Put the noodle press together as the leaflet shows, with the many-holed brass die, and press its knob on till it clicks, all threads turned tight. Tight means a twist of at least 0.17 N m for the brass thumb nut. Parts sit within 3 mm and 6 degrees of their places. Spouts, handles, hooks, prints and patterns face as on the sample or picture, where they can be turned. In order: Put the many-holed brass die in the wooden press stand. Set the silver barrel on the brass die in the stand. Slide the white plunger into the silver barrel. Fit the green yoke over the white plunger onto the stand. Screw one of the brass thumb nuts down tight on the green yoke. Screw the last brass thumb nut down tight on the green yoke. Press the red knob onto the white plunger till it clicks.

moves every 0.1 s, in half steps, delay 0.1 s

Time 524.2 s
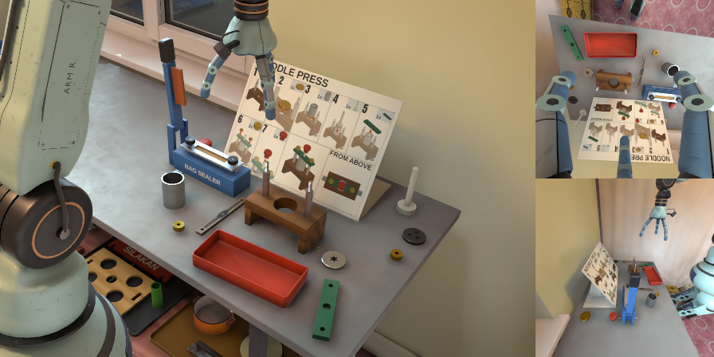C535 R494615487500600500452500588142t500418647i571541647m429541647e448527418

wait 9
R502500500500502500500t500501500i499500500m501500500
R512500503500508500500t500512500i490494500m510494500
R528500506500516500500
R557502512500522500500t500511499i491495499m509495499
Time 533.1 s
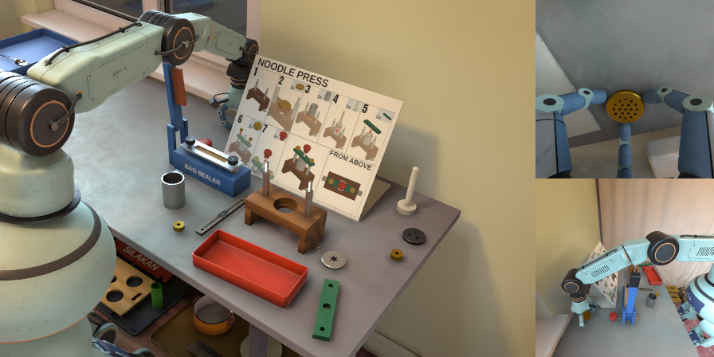C535 R488707609501600499492501600052t500466636i529517635m471517635e448612539

R500512502i500500501m499500502
R500508500t500503501i494497498m506496498
R500508500t500511499i483491492m517490492
Rt500520494i474486484m526485483
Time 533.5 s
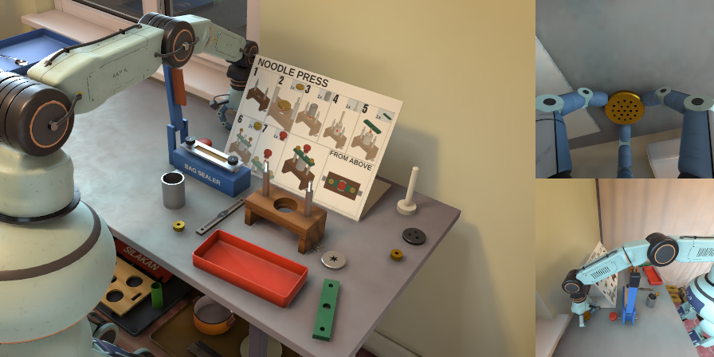C535 R488708609501600500492501600049t500467634i528516633m472516633e448613539

Rt500522492i472485481m528485481
Ri473485482
R498508502m527486482
Rt500521492i474485483
hold
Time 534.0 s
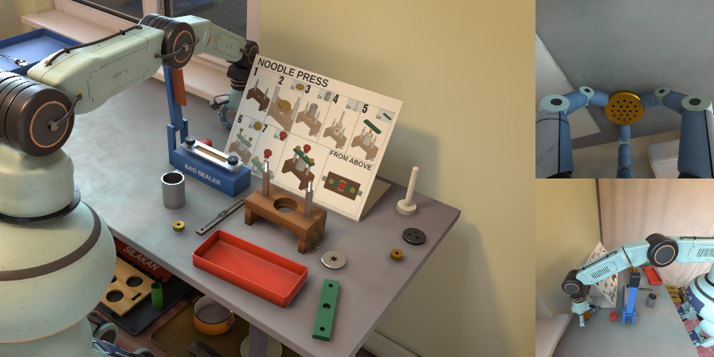C535 R488708608501600499492501600047t500468634i527515633m473515633e448613539

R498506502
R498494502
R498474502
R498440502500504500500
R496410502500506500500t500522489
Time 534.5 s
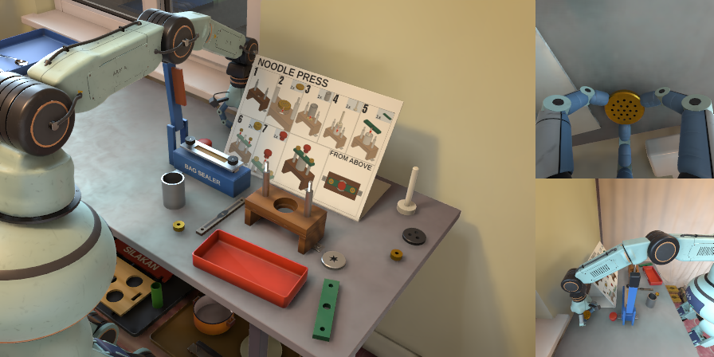C535 R488702609501600499493501600047t500468636i527515633m473515633e448607539

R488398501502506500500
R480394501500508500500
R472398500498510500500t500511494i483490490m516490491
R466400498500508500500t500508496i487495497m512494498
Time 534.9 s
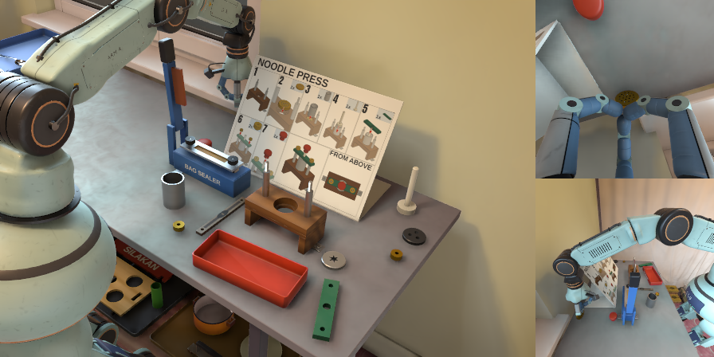C535 R484679609501600499500501600002t500488626i508502621m493502621e445589537

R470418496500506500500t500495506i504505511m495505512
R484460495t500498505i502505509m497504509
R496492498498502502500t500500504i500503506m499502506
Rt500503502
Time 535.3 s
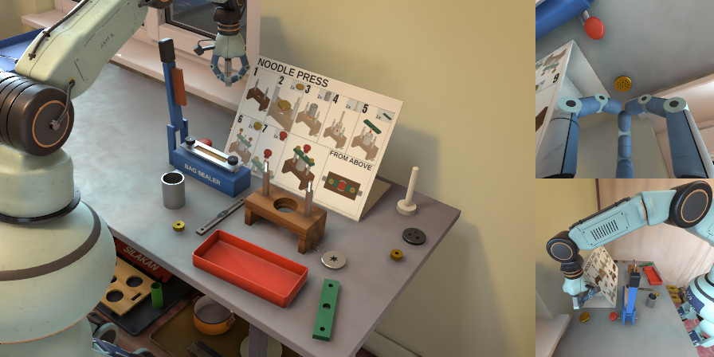C535 R480669608501600499503501600007t500487632i509505632m491505632e442580535

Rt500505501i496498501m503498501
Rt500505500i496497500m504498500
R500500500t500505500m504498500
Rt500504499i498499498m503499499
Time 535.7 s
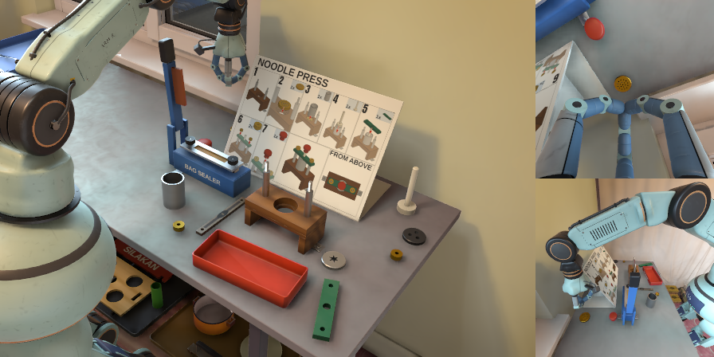C535 R480669608501600499503501600000t500492634i507504634m493504634e442580535

R500502500500502500500t500499500i501501499m499501500
R500506500500504500500t500488503i511507503m489507503
R502514502500506500500t500480504i522512505m478513505
R506524504500506500500t500475504i523513504m477513504
R508534505500508500500t500482502
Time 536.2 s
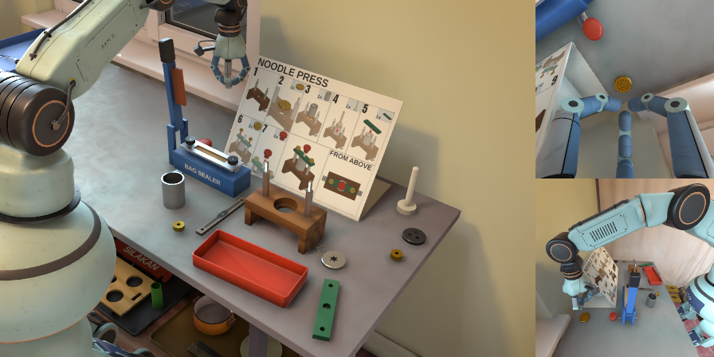C535 R480671608501600499506501600030t500478637i520511637m480512637e443582536

R510540505502508500500
R512548503502508500500
R514552503500508500500
R514554503500508500500
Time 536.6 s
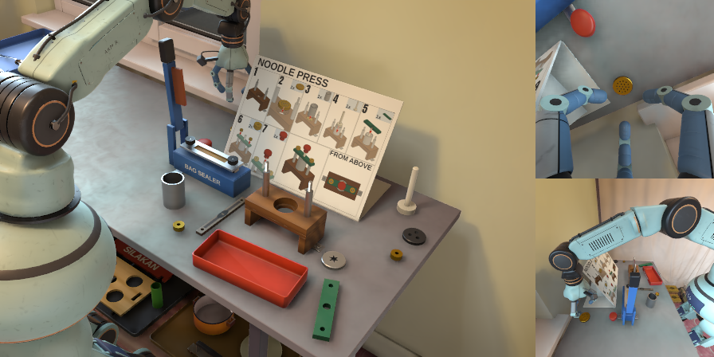C535 R483680609500600500512500599057t500464638i532518638m469518638e445590538

R516554503502508500500
R516550501502508500500t500499500
R512544501500506500500
R508536501500504500500
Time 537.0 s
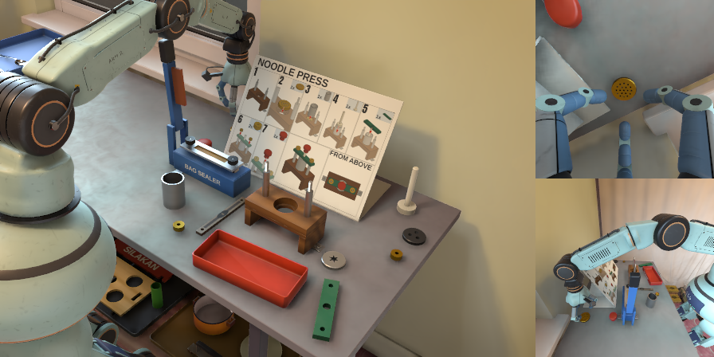C535 R486691610500600500518500598057t500463638i532518638m468518638e447600539

R506530500
R502522500502502500500
R500514500
R500508500
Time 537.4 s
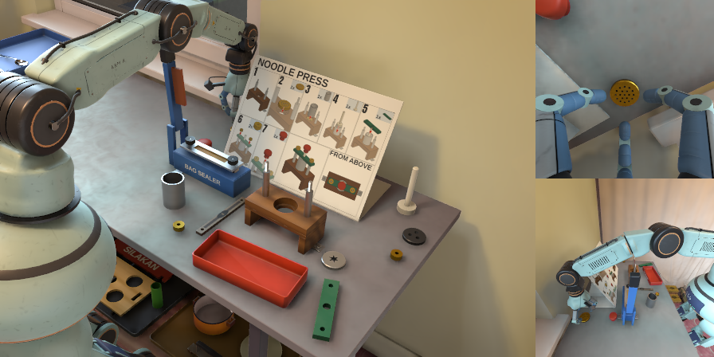C535 R487697610500600500520500598058t500463638i532518638m468518638e448604539

hold
hold
R500502500
R502516498
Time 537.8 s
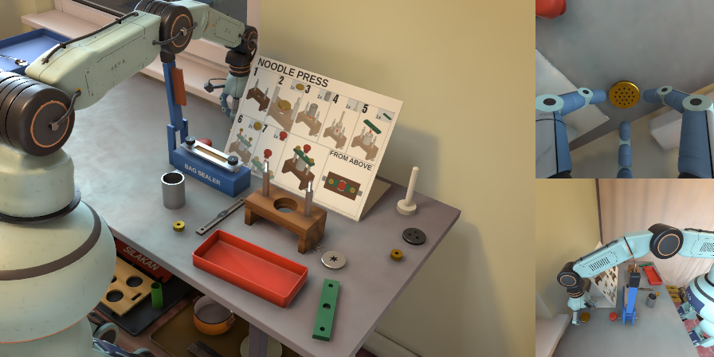C535 R487698610500600500520500598058t500463638i532518638m468518638e448605539

R502530496498498500500
R502534498
R500532500500500500500
R500524500
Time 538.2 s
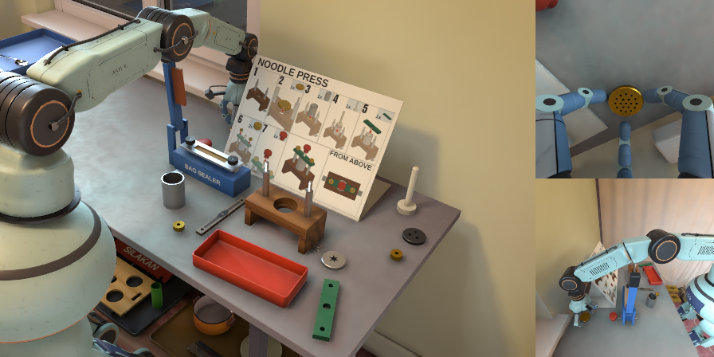C535 R487705610500600499519501598058t500463638i532518638m468518638e448611539

R500518500t500502498i496498494m504498494
R500514500t500505494
R500512500t500505495i496498496m504498496
R500512500i501501502m499501502
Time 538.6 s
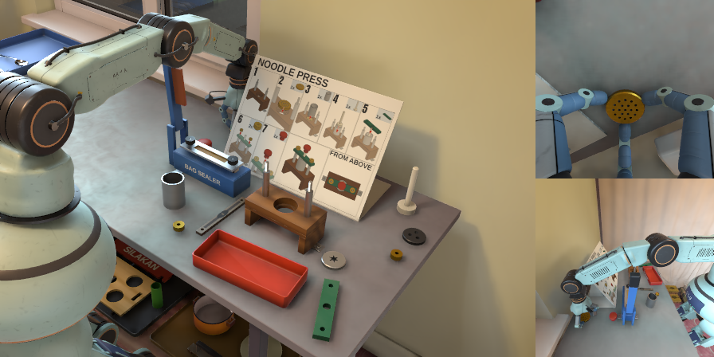C535 R487708610500600500519500598051t500467633i529517633m471517633e448613540

R500510500t500504501i494497498m506497498
Rt500511500i483490492m517490492
Rt500519495i474485483m526485483
Rt500521492i472485480m528484480
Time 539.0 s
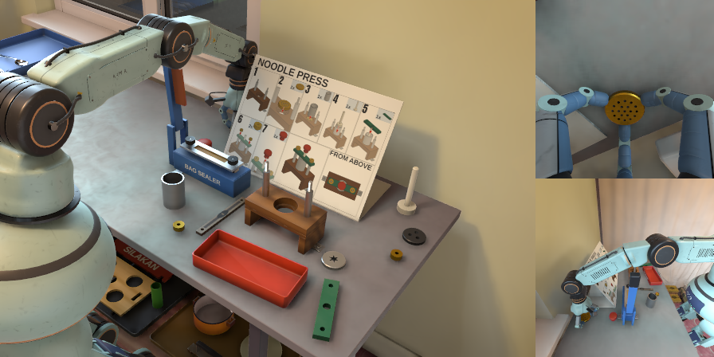C535 R487708609500600499519501598047t500468634i528515633m472515633e448614540

Rt500521492i473486481
Ri473486482m527485481
hold
hold
R500504504
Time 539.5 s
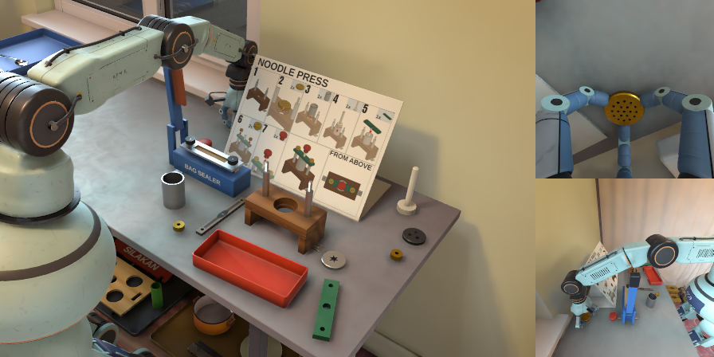C535 R487708609500600499519501598047t500468634i527515632m472515632e448614540

R500498504
R500492502
R500486502
R502482502t500522490
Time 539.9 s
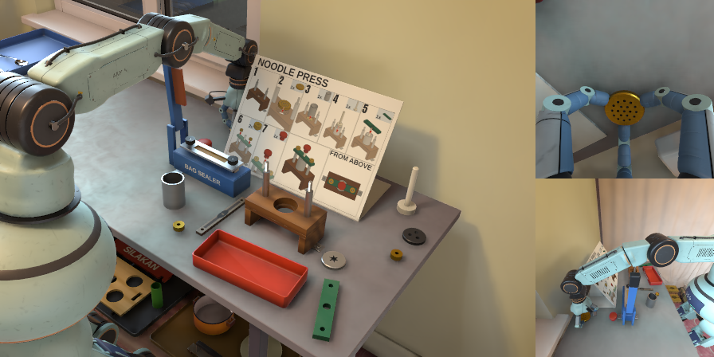C535 R487707610500600499519501598047t500468636i527515632m472515632e448612540

R500480500
R500476500
R500476500
R500486500
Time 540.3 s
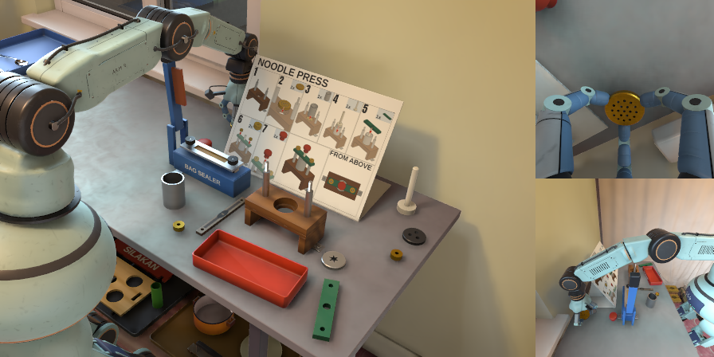C535 R487702610500600500519500598047t500468636i527515632m472515632e448608539

hold
Rt500522488i474486483m528486482
hold
R500496500
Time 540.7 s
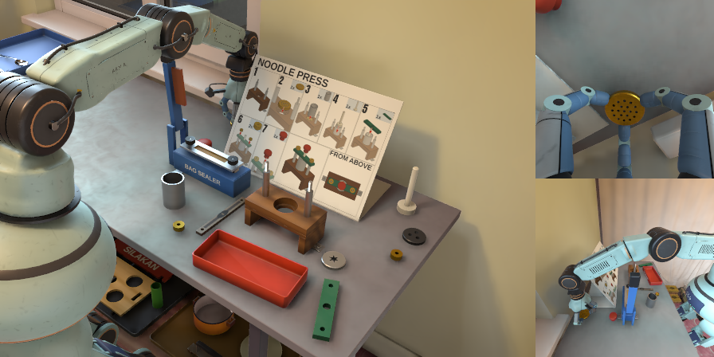C535 R487702610500600500519500598047t500469636i527515632m473515632e448608539

R500484500500502500500
R496466500500504500500
R488436503500506500500
R482412503500506500500
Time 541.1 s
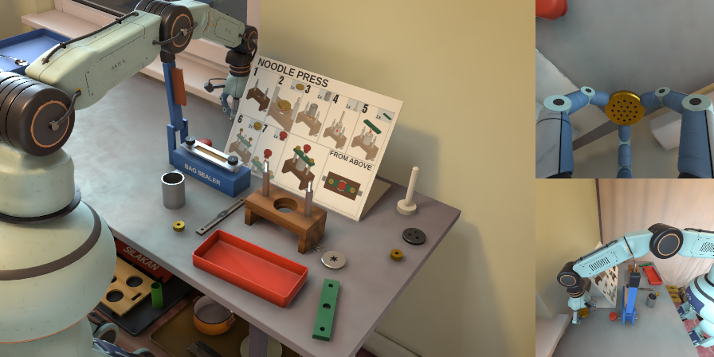C535 R486694610500600500522500598047t500469636i527515632m473515632e447601539

R474400502500506500500
R468394498500508500500
R465392488498508500500
R466396478498508500500t500522487i473487484m527486482
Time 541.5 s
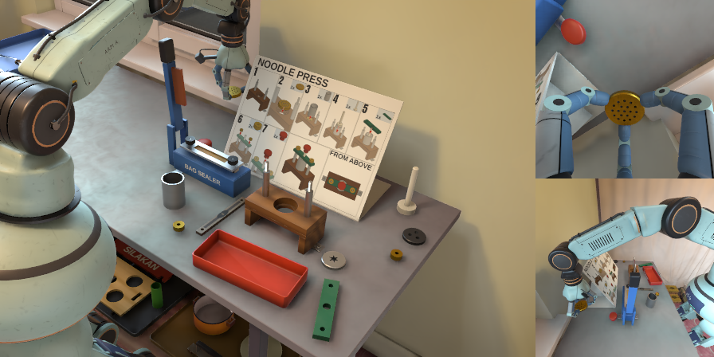C535 R480672609501600500527500596047t500469636i527515632m473515632e442582536

R470400464500508500500
R474408448500508502500
R485414431498510502500
R495426418498510500500
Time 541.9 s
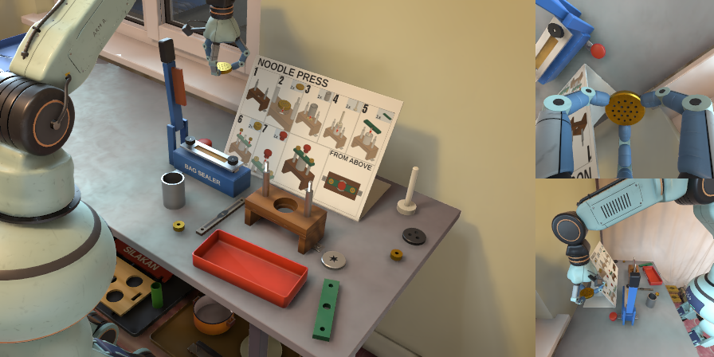C535 R474651598500600500534500594047t500469635i527516632m473516632e437560525

R506442407498508500500
R515454399498510502500
R523468394500510502500
R529478394498510500500
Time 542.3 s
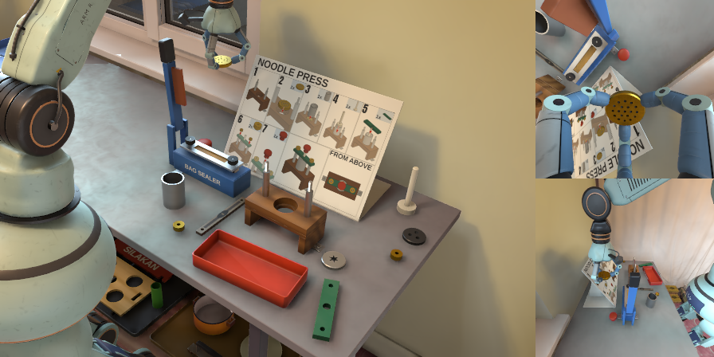C535 R477641577500600501540499591047t500469635i527516632m473516632e435544509

R535486393498510500500
R537494397498508500500
R541502397498508500500
R545508397498510500500
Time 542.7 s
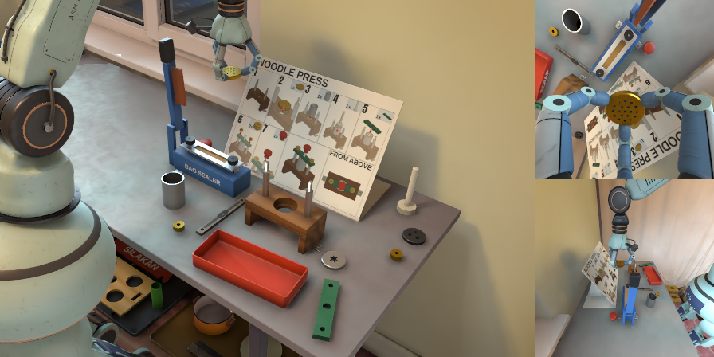C535 R485640554500600500547500588047t500469635i527516632m473516632e434536497

R545514399498510500500
R546518403498508500500
R548522405500508500500
R550528404500510500500
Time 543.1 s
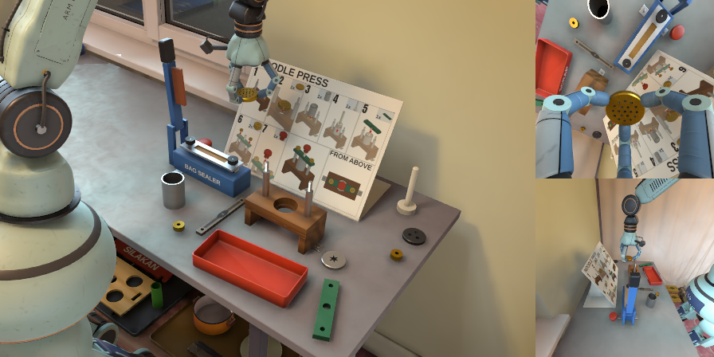C535 R495644532500600501553500585047t500469635i527516632m473516632e437534489

R550532408498508498500
R552536410498508498500
R552542414498508500500
R551546418498506500500
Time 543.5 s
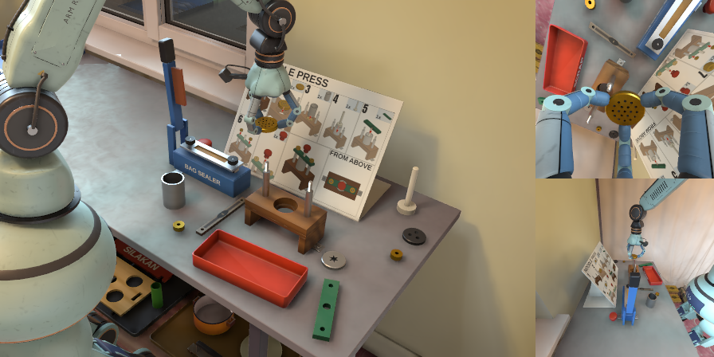C535 R507652512499600500558500581047t500469635i527516632m473516632e445536485

R547546429500506498500t500522486i473486484m527485483
R538544443500506498500
R524540468
R511542487498502500500
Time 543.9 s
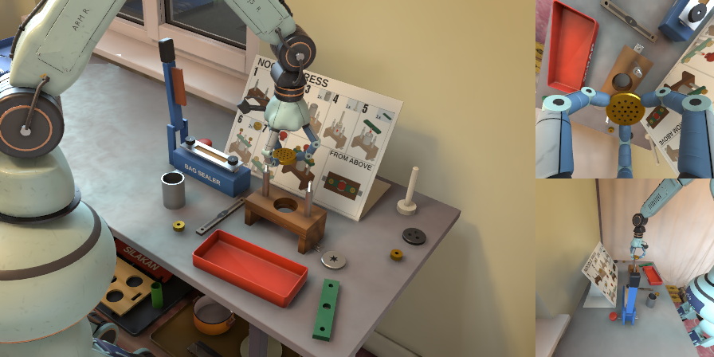C535 R515662500500600500561500579047t500470634i527516633m473516633e454541483

R502554496
R500570500
R500574500
R498572500
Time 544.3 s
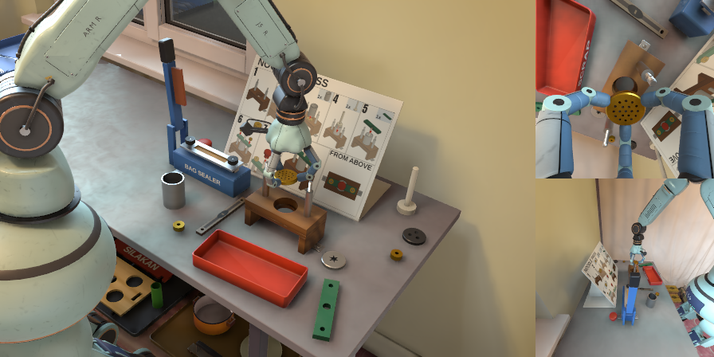C535 R516676499499600499561501579046t500471634i527516634m473517633e462548485

R498556500t500520489i473485482
R500540500
R500520500
Ri472486481
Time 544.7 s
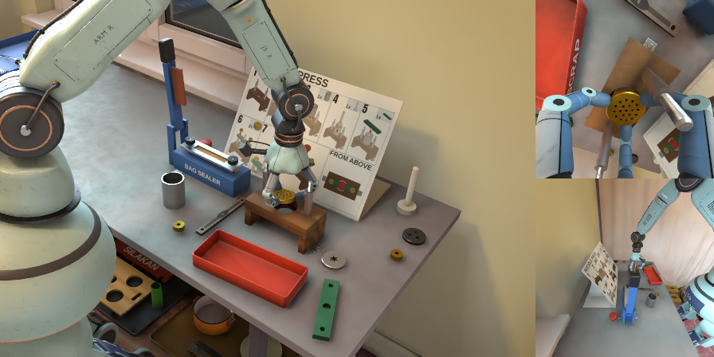C535 R516686499500600500561501579046t500471634i527516634m473517633e466554487

hold
hold
R504508498
R510516495
R508520495500498500500
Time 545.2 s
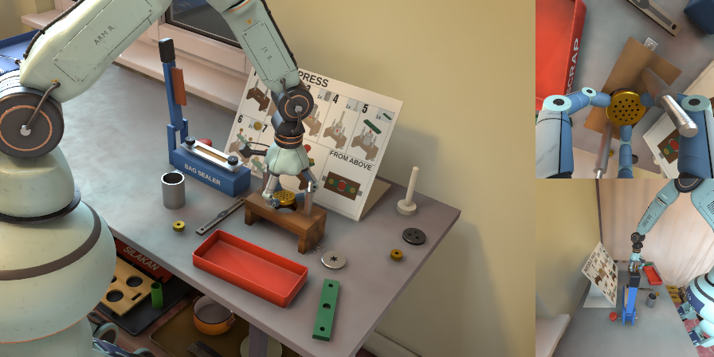C535 R516687499500600500561501579046t500471634i527516634m473517633e468555487

R502520498
R500512500
hold
hold
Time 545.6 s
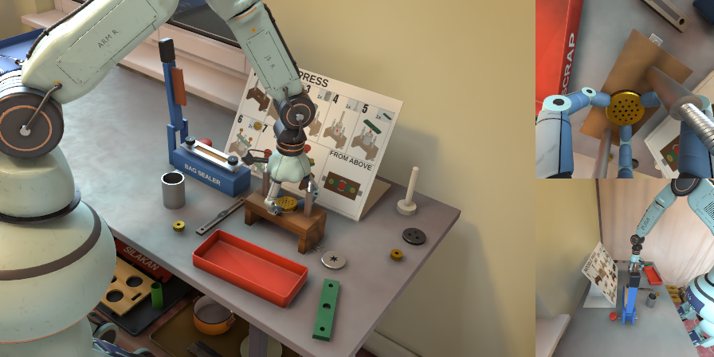C535 R517690499500600500561500580046t500471634i527516634m473517633e469557487

Rt500512494i484492492m515491493
R500500500t500501500i499500500m501500500
R500498500t500498500i502501503m499501503
R500494500t500496500i504502506m497501506
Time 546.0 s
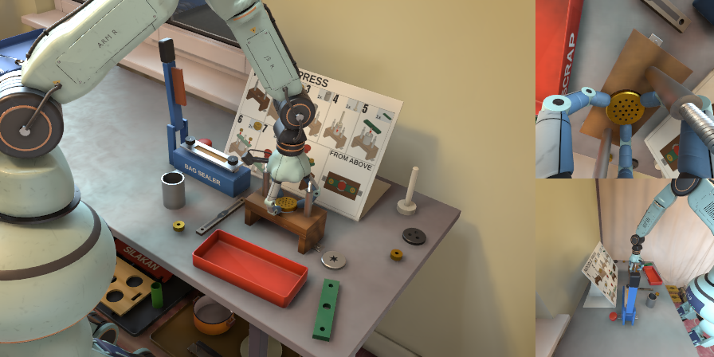C535 R517690498500600500561500580048t500469634i527516634m472518634e469557487

R500486500t500493504i508504511m493503511
R500478500t500491507i510506510m491504510
R500474500t500494506i511506508m493503507
R500476500t500498503i504502501m499499499
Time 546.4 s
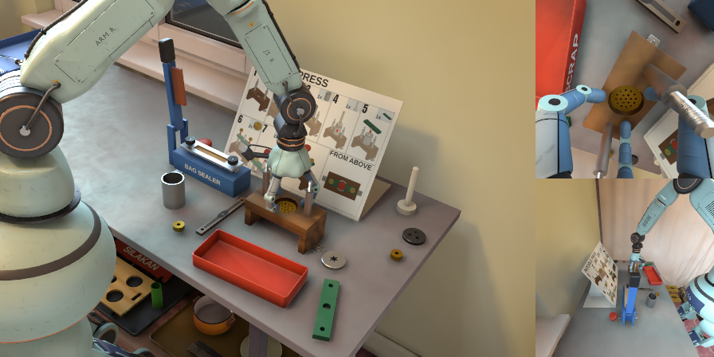C535 R517685499500600500561500580068t500461640i537522646m463522645e467554486

R500486500i497498496m503497496
R500494500i495497494
hold
Ri499499498m500500499
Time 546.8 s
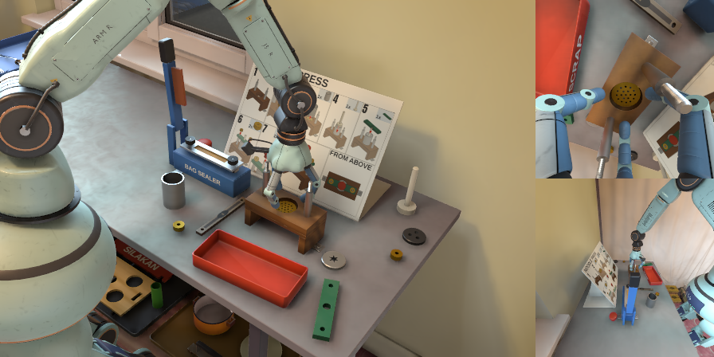C535 R517683498500600500561500580062t500461641i534520641m466519641e466553486

hold
Rt500494503i505503503m495503502
Rt500480507i517510507m483510507
Rt500468507i529517507m473516507
Rt500467503i530517503m473516504
Ri522512499m478513499
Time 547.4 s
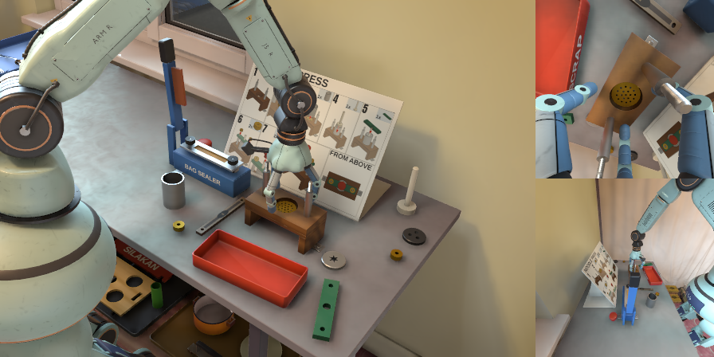C535 R517683498500600500561501580111t500436649i555532649m446531649e466553486

Rt500489498i511506498
Rt500495499
Rt500497499
hold
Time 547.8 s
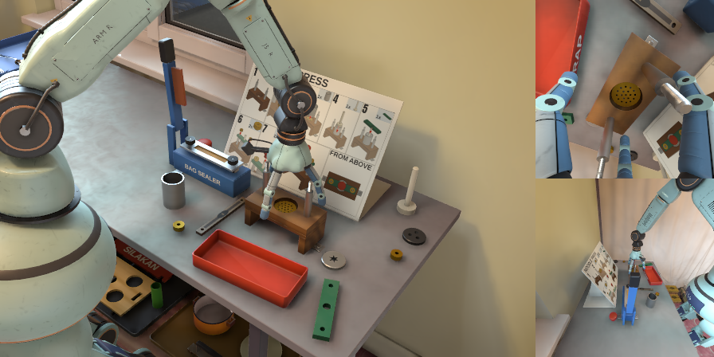C535 R517683498500600500561501580142t500419647i570541647m430541647e466553486

Rt500505500i495497500m505497500
R500496500t500513500i490494500m510494500
R500490500i490495500
R500484500t500509499i491495499m509495499
